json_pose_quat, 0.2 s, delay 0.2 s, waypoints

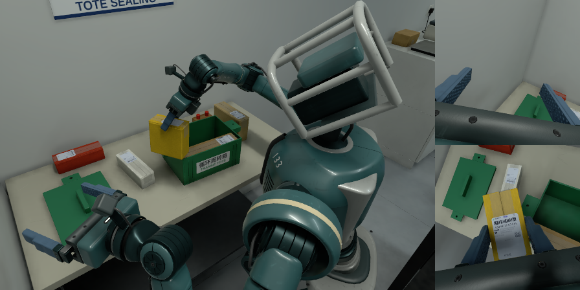R 479 -58 265, 49 11 -86, 6 -99 -9, 54. L 416 386 358, 100 0 -7, 0 -100 -4, 110. Base. Camera 46 595 763, 31 -74 -60, -91 -41 3
{"right": {"position": [0.479, -0.058, 0.265], "rotation": [0.054, -0.965, -0.018, -0.256], "gripper": 0.054}, "left": {"position": [0.416, 0.386, 0.358], "rotation": [0.015, -0.731, 0.015, -0.682], "gripper": 0.110}, "base": [0.000, 0.000, 0.000]}

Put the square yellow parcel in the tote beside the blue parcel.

{"right": {"position": [0.460, -0.175, 0.264], "rotation": [0.006, -0.925, 0.273, -0.264], "gripper": 0.051}}
